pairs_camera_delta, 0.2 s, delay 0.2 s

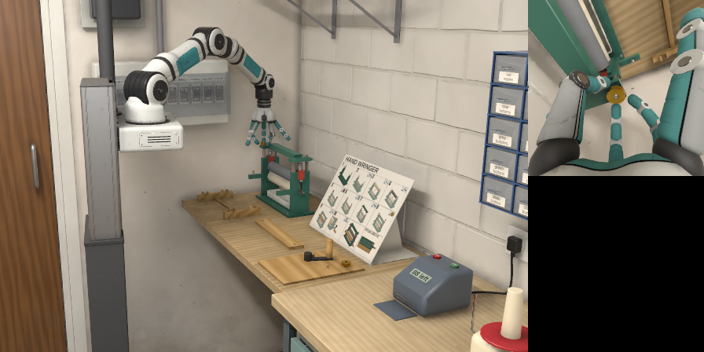R 0 -146 2640, 0 97 25, -59 -20 78, 40, tips 0 -28 146, 109 -35 133, 17 22 146, -16 23 146, -106 -34 135. Base. Camera 1598, 1 -97 -25

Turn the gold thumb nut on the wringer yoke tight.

position x=+0 y=+0 z=+0 rotation rx=+0.0 ry=+0.2 rz=+0.0 grip=-8 thumb thumb_x=+0 thumb_y=+4 thumb_z=+0 index index_x=+4 index_y=-1 index_z=-4 middle middle_x=-3 middle_y=-3 middle_z=+0 ring ring_x=+2 ring_y=-4 ring_z=+0 little little_x=-7 little_y=-2 little_z=-6 | base forward=+0 left=+0 turn_left=+0.0
